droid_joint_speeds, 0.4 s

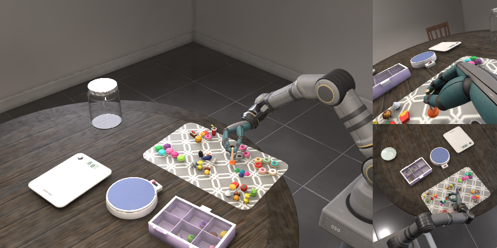R joints 86 40 -11 93 77 82 -60, 227 -417 81, 68 56 -47, 63 -77 0, 3, tips 13 30 105, 17 47 106, 3 44 105. Torso joints 400. Camera 1115 289 923, -58 -60 -55, -72 69 1

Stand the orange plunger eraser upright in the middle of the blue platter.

[0.00, -0.04, 0.00, 0.00, -0.01, 0.01, 0.04, 1.00, 0.000, 0.000, 0.000, 0.000, 0.000, 0.000, 0.000, 0.000, 0.000, 0.000]
